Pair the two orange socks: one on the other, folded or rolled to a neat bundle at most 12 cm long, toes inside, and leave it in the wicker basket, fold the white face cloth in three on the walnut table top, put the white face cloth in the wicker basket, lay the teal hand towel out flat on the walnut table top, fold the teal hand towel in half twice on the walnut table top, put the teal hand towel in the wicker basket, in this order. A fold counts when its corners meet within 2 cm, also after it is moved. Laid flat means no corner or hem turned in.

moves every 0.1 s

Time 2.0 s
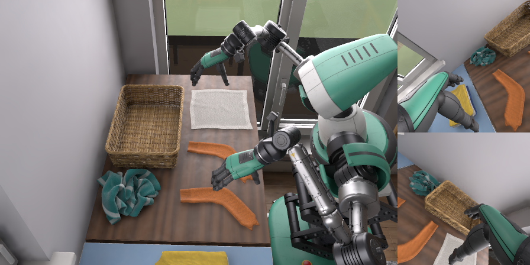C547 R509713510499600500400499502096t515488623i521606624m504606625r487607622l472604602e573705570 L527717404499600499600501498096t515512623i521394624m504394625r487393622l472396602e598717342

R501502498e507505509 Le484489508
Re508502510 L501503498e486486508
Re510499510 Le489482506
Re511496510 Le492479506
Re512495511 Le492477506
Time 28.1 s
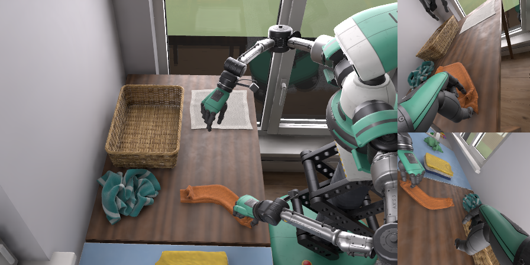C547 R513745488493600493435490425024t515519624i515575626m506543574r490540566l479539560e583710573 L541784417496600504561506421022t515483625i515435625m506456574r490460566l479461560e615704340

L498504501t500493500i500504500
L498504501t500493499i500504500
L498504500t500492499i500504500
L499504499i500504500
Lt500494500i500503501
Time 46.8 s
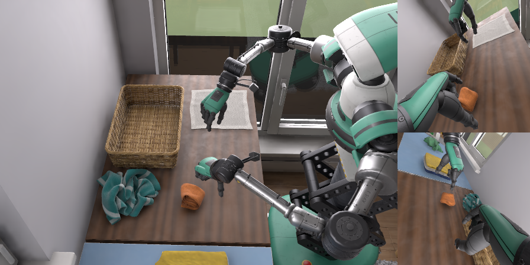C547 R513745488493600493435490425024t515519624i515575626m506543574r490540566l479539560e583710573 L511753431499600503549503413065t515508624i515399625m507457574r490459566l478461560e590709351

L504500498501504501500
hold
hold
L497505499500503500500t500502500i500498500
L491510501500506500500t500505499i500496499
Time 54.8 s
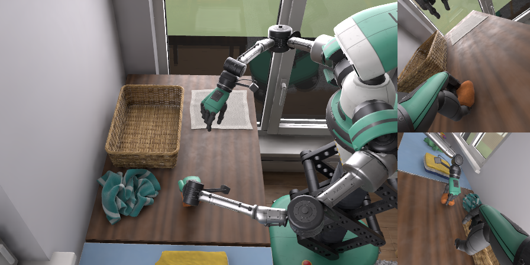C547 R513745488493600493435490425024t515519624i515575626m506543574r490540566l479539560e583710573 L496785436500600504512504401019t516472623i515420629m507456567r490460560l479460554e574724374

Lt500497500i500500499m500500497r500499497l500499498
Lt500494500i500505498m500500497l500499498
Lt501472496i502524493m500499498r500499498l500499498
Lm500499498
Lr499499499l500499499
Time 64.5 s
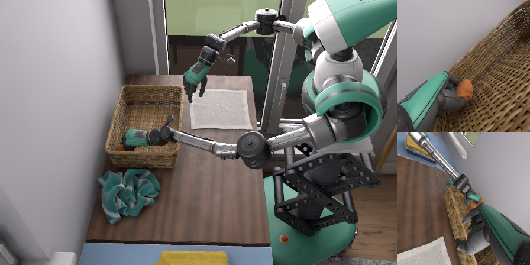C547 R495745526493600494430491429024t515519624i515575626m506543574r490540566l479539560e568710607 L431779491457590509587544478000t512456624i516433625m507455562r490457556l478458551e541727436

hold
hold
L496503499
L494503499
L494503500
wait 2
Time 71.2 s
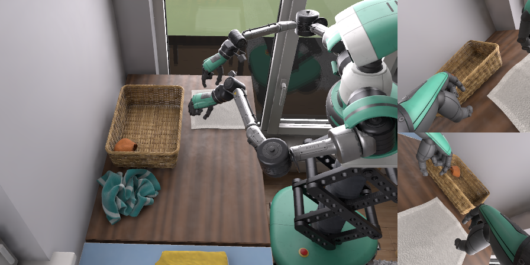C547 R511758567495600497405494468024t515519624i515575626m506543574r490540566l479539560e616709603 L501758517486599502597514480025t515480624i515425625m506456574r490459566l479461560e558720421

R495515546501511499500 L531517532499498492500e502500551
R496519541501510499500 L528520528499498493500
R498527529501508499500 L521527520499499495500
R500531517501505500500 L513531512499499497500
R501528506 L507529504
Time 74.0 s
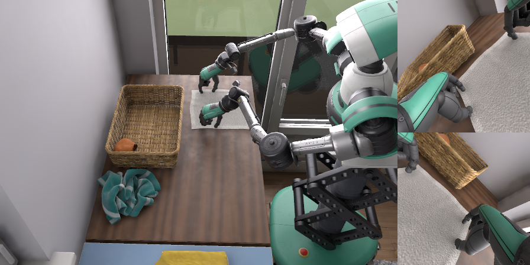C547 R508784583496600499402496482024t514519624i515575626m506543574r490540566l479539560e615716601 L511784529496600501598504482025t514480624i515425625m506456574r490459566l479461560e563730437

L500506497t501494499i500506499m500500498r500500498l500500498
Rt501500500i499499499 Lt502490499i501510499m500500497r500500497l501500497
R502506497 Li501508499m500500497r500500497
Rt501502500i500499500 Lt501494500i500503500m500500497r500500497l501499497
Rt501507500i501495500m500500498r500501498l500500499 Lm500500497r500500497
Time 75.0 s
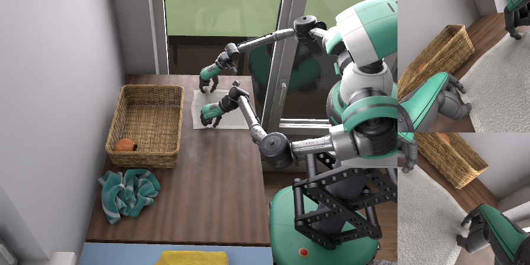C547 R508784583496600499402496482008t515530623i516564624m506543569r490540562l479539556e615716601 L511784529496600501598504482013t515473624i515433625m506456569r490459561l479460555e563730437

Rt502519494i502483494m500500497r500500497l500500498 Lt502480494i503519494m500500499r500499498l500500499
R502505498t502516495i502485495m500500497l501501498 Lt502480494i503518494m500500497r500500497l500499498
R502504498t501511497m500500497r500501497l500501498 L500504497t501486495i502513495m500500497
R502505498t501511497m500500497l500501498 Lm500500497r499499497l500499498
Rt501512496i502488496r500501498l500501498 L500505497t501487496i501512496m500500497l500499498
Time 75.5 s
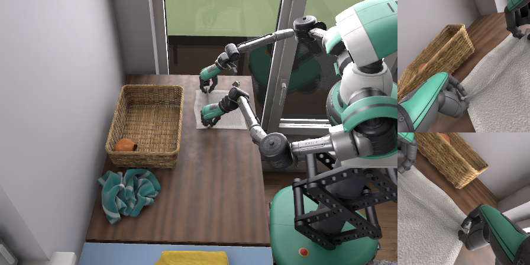C547 R507784583496600499402496481000t516539621i517557622m506543565r490541558l479541553e615716601 L511785529496600501598504482000t516461621i516444622m507456565r490458558l478459553e563730437

Rt501513496i502487496m500501498 L500506497i502512496
R502506498t501513496r499501499 Lt501486496i502513496m500499498r500499498l500500498
Rt501514495i502486495l500501499 L500507497t502485495i503514495
Rt501515495i502485495m500501499r499501499 Li503515495
R502507498r500501499 Lt502484494
Rt502516494i503485494
Rt502517494i503484494r500501499 Li501516494
Ri503484493
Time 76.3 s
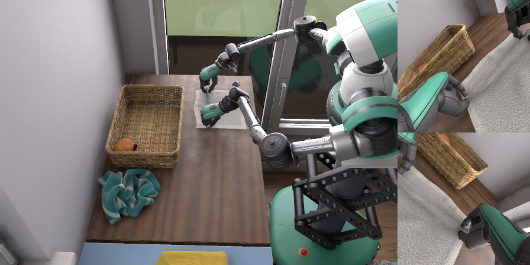C547 R507784583495600499402495482000t516539622i517556624m507545562r490542556l478542551e615716601 L511784529495600501598505482000t516462622i517444624m507455563r490457556l478459551e563730437

Lt501483493i502516493
R503506498i502483493 L501506497t502482493
R506502498500499501500 L504502497500501501500i503516493
R510496498499499503500t502517493 L508496498500501503500
R517487498498498505500t502518493 L514487498501502505500
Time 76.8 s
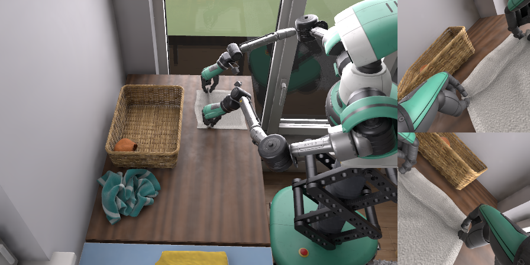C547 R509783583492600498402492480000t516539623i516556624m507545562r490543556l478542551e617715603 L512783529493600501598507481000t516461623i517444624m507455563r490457556l478459551e563731436

R524479498498497507500 L521480499502502507500
R530479497498497507500 L527479498502502508500i503517493
R534484496498497507500 L531484498501502507500
R536489496498497506500i504482492 L532489498501502506500t502482493e501498509
R537493495498498505500 L533493499502502506500e501499511
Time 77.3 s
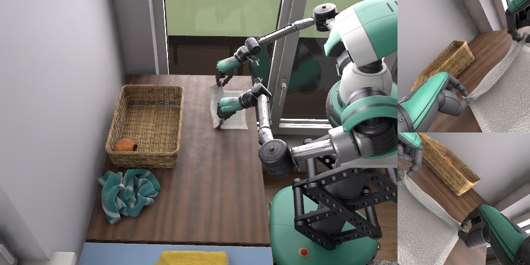C547 R525774584479598494405478475000t517540623i520557624m507545562r490543556l478542551e636706608 L527774529479598505595521478000t517461623i519444624m507455563r490457556l478459551e563731430

R538497494498498506500i503481492 L533497499502502506500i501518492
R536500492498497506500 L532501498501502506500t501482493
R529503491498497505500i494484493 L527503499501502505500
R522505490498498504500t502516493 L522506499501502505500t502482493
R519505491499499504500 L519507498501502504500
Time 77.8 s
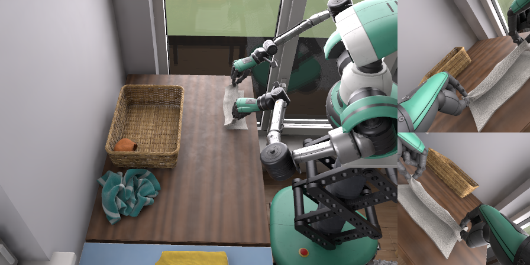C547 R541774584470595488410468472000t510543622i520554624m507545562r490543556l478542551e650695608 L540774530470595509592532475000t515460623i516444624m507455563r490457556l478459551e564734430

R516504493500500504500t507516494i499483492 L517508498501501504500t502482493e503502516
R513505494500500504500 L513510498501501504500
R511506495500499504500 L511510499500501504500
R511507496500498503500i502482492 L511511498500501503500i503520491
R511507497499498503500 L510510498501501504500t502482492
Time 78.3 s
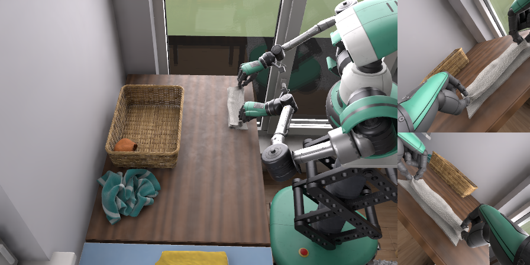C547 R548779584463592488412461472000t507543622i516555624m507545562r490543556l478542551e659700606 L547779530463593510589538474000t518460623i523444625m507455563r490457556l478459551e566736431

R511508498499499503500t509516494 L509511498501502504500i501520491
R508507496499499503500t510517494 L507510498501502503500i495512494
Lt504491496i496507496
R502500498500499500500 L501502499i498508496
R502499498i503480491
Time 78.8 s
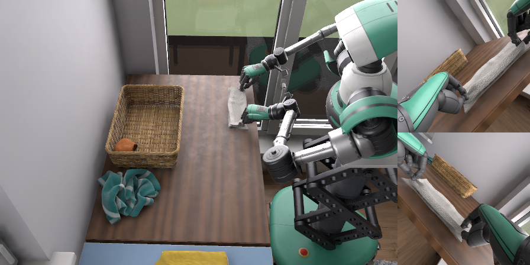C547 R549782584460591486414458471000t508543622i517555625m507545562r490543556l478542551e663707605 L549782530460591512587541473000t509450619i518454621m507455563r490457556l478459551e567738431

Lt507492497i500509496
hold
R502498499
R502498500t507517493i499481491 Lt509491497i502509496
hold
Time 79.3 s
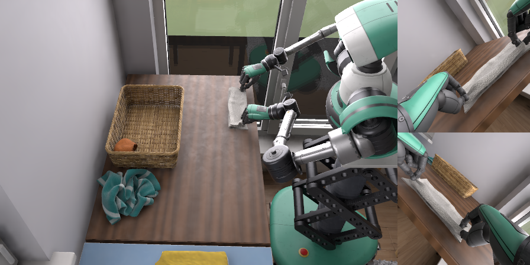C547 R550782584460591486414458471000t510543622i520554625m507545562r490543556l478542551e663707605 L549782530461591512587541473000t508451619i518455621m507455563r490457556l478459551e567738431

Lt509490497
Li502509495
Li502510495
Rt508517493
Rt507508497i500489495m500499502r500500502l500499501 Lt508499500i500501499m500500502r500501502l501500501
Rt506489502i497508500m500499506r500499503l501497503 Lt505518504i498483503m500503504r500502506l501502505
Rt506474503i496522501m500497509r500498508l501498507 Lt504529505i497469504m500501509
Rt507471502i497525500m500499508r500499505l500499505 Lt505527505i497469504m500501506r500501508l501502507
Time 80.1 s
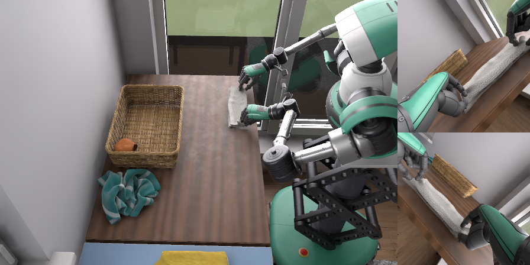C547 R550782584460591486414458471012t514528625i516567626m507543570r490541561l479539556e664707605 L549782530461591512587541473008t511469624i516435625m507457569r490459561l479461555e567738431

Rt503477500i498521500m500500503l500500503 Lt505524502i499478502
Rt500491500i499508500m500501503r500500502l500500502 Lm500500504r500500504
Rt500494500i500501500 Li500497500
Rr500500502 L501501498t501505500l500500501
Rt500495500r500500502l500500501 Lt501505500
hold
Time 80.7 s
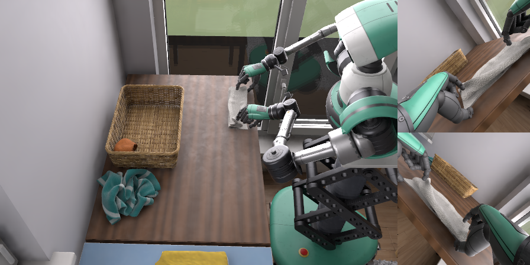C547 R549781584460591486414458471030t515516624i515579625m507543574r490541565l478539559e663707605 L549781530461591512587541473030t515484624i515421626m507457574r490459566l479461560e567738431

Lt500505500
Rt499495500r500499501l501500501 Lt500505500
Rt499494500
R502499498 Lt500505501
R502493498t499494501 L501495499t500505501
R502484498 L500486499
R501474498501498500500t500500501 L499477499500502500500t500501500e495489512
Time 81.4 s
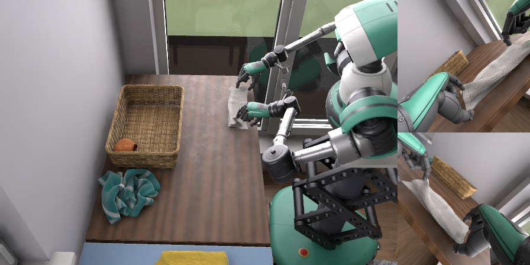C547 R549777584460591486414458470037t514510625i515579625m507543574r490540566l479539560e664705605 L548777530461591512587541472035t515489625i515421626m507457574r490459566l479461560e566737430

R500470498502496499500t501504500 L500473498499504500500t500498500e492485509
R499476497503492498500 L499478497497508499500t500497500
R497486498504488498500 L497488497496513498500
R495493498504485498500 L495495499496516498500
R495497498504484497500 L495499499495517498500
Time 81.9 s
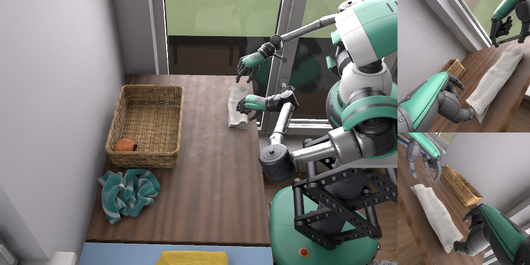C547 R548769584466593484421463451033t515514625i515579625m507543574r490540566l479539560e662699606 L547769530466593514580537452033t515486625i515421626m507457574r490459566l479461560e562730424

R496499498505483497500 L496501498495518498500
R496499498505483498500 L496501497496518497500e493483496
R497499498505483498500 L496500497496517497500
R497499498505484497500 L496500498495517498500
R496499497505484497500 L496501498495518498500
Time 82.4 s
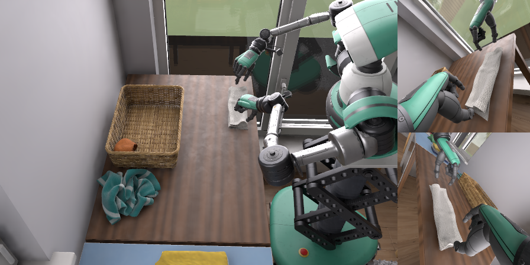C547 R546769585475596484439472426033t515514625i515579625m507543574r490540566l479539560e652700608 L545769530474596515561528426033t515486625i515421626m507457574r490459566l479461560e559722416

R496499497505483497500 L496501498495518497500
R497500498505483497500 L496500498495517497500
R497500498505484497500 L496500498496517497500e493477511
R497500497505484497500 L496500498496518497500
R496500497505483497500 L496500498495518498500
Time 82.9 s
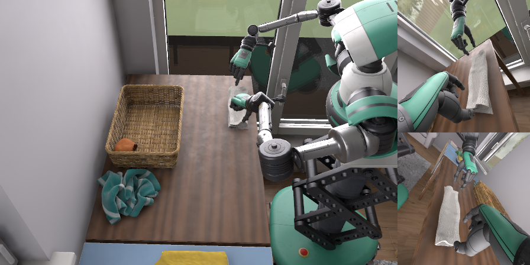C547 R543769584484598487464482409033t515514625i515579625m507543574r490540566l479539560e639700609 L543769530484598513534518408033t515486625i515421626m507457574r490459566l479461560e557711412

R497500498505484497500 L497501498495517498500
R497500498505485498500 L497501498496515498500
R498500498504489498500 L498500498497512498500
R500500498502493498500 L499500498498508498500
R501500498501496499500 L501500498499504499500
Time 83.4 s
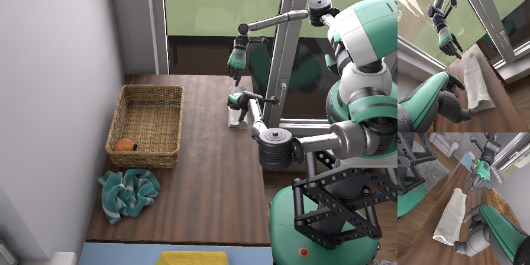C547 R541769584490599490484489402033t515514625i515579625m507543574r490540566l479539560e629699608 L541769529490599510513511402033t515486625i515421626m507457574r490459566l479461560e556702414

L502501498
R502500498
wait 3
L506506494498500499500
L510512489497500498500
L513517486496500498500
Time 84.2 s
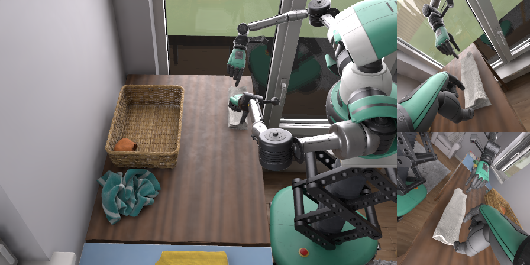C547 R541769584490599490484489402033t515514625i515579625m507543574r490540566l479539560e628699607 L543771528491599508513509401033t515486625i515421626m507457574r490459566l479461560e556702414

L514519485495500498500e498502514
L511518489496500498500
L506515494
L503514497
L501513497
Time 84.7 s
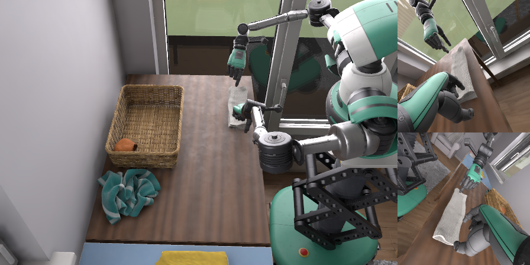C547 R541769584490599490484489402033t515514625i515579625m507543574r490540566l479539560e628699607 L547780524494600503513503401033t515486625i515421626m507457574r490459566l479461560e556705413

L501511497
L501509496
L501503495
L501497494
L500490497
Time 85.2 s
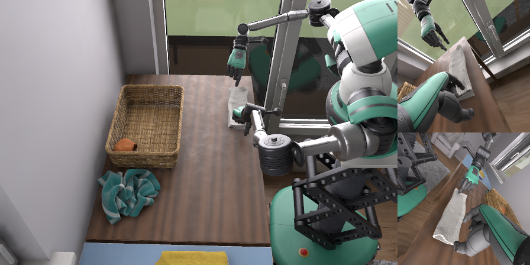C547 R541769584490599490484489402033t515514625i515579625m507543574r490540566l479539560e628699607 L547782522494600503513504401033t515486625i515420626m507457574r490459566l479461560e556706412

L498484502501501501500
L493483509503501502500
L489485514504501503500
L489488515505501503500
L492490513504501502500e497497526
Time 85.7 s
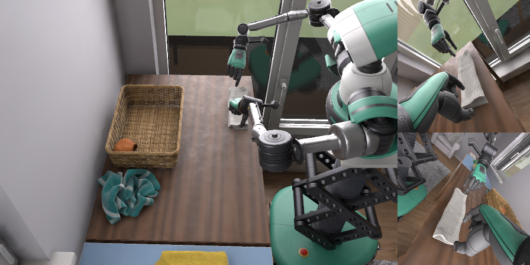C547 R541769584490599490484489402033t515514625i515579625m507543574r490540566l479539560e628699607 L543774528491599508511509401033t515486625i515420626m507457574r490459566l479461560e556704414

L496495506502501501500
hold
hold
hold
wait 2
L502502498
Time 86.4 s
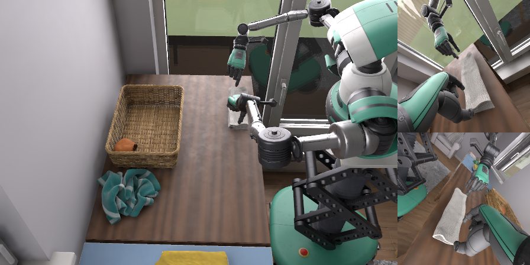C547 R541769584490599490484489402033t515514625i515579625m507543574r490540566l479539560e628699607 L541772530490599510510511401033t515486625i515420626m507457574r490459566l479461560e555703416

hold
hold
hold
R502505498 L501505498
R503513498 L501511498
R503520498 L501517498
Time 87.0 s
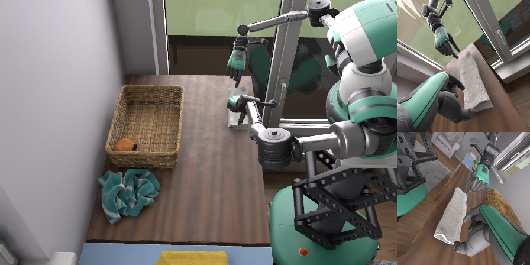C547 R542771584490599490484489402033t515514625i515579625m507543574r490540566l479539560e628700607 L541774530490599510510511401033t515486625i515420626m507457574r490459566l479461560e555704416

R503524498 L501520499
R504525498 L502520498
R504523498 L502518498
R503517498 L502515498
R502509498 L501510498
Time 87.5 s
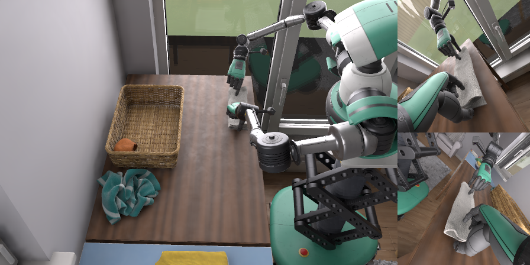C547 R542783584490599490484489402033t515514625i515580625m507543574r490540566l479539560e625703607 L541783531490599510510511401033t515486625i515420626m507457574r490459566l479461560e556710418

R502504498 L501506498
R502504498t500501500
Ri500500501
Lt500499499
R502503498
Rt500501500
hold
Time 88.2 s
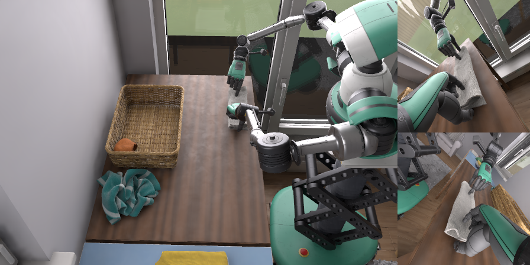C547 R542784584490599491484489402033t515514624i515579626m507543574r490540566l479539560e625703607 L541784531490599510510511401033t515487624i515421625m507457574r490459566l479461560e556710418

Lt500498500i500500499
Rt500502500
L501504498
Li500501500
Rt500505500i500494500 Lt500495501i500505501
R501503496 L502504499
R501503495 L502504500
R502503496t500505500i500493499 L501505501t500495500i500505500
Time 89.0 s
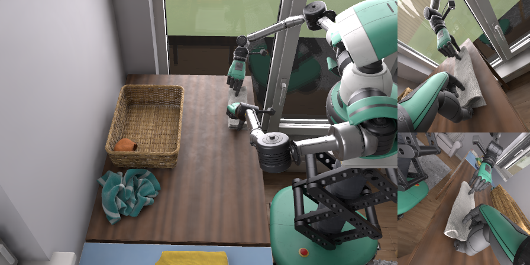C547 R542784583490599491484489402027t515517625i515575626m507543574r490540566l479539560e624703607 L541784531490599510510511401030t514485625i515423626m507457574r490459566l479461560e556710418

R502503496i500493500 L501505501i500506500
R502504496t500504500i500493500 L502505500t500495500i500506500
R502503496t501505500 L502504500t501495500i501506500
R502504496i501492500 L501505500t501495500i501507500
Rt501505500i501492500 L501505501t501495500i501507500
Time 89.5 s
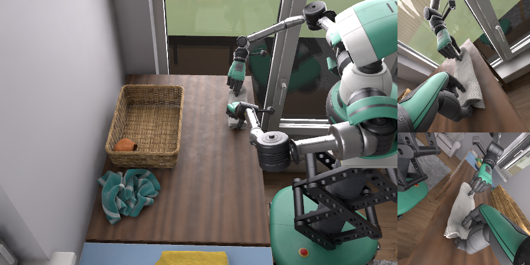C547 R542784582489599490484489402020t515522625i515570626m507543574r490540566l479539560e625703607 L541784533490599511510512401023t514480625i515429626m507457574r490459566l479461560e556710420

R502503497t500505500i501492500 L502505500t501494500i501507500
R502504497t500505500i500495499 L502505500t500494500i500508500
R502504496t500506500 L502505500t500494499i500508499
R502504496t500506500 L502505500t500494499i501509499
Rt500506499 L502505500t500494500i500504499
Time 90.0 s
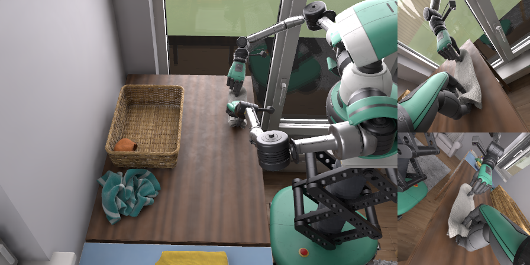C547 R542784580489599490484488402011t515528625i515566626m507543574r490540566l479539560e624703607 L541784534490599511510512401012t515472624i515435626m507457574r490459566l479461560e556711421

R503503497t500506500 Lt500496500
R503504497t500506500 Lt500496500i500502499
Rt500505500i500499500 Lt500494500
Rt500506499 Li500501500
Rt499507499 Lt501494500
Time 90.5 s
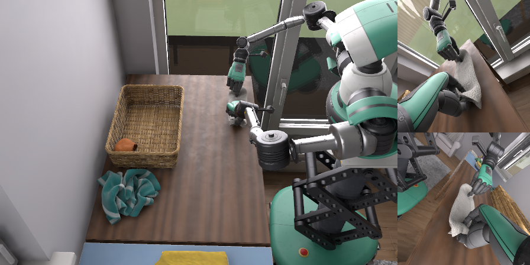C547 R542784580489599490484488402005t516534625i515565626m507543574r490540566l479539560e625703607 L541784535490599511510512401007t514467625i515435626m507457574r490459566l479461560e556711421

Lt501493500
Rt499506500
Rt500506500 Lt501493500
Rt500507499 Lt501492499
Rt500509499 Lt501491499
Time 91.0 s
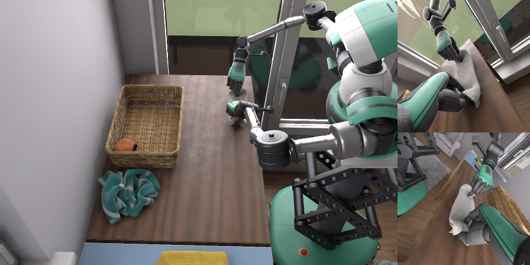C547 R542784580489599490484488402001t515538626i515565626m507543574r490540566l479539560e625703607 L541784534490599511510512401000t514461626i515435626m507457574r490459566l479461560e556711421

Rt500508498i501494499
Rt502518493i503484495m500500498r500500498l500500498 Lt501493498i501506499
Rt503528487i505473490m500500497r500500497 L502506498t502483493i503518495m500500498r500500498l500499498
Rt503530485i505471488m500500497l501500497 Lt504473487i505527490m500500497r500500497l501500497
Ri504471488m500500497r500500497 Lt504471485i506530487m500500497
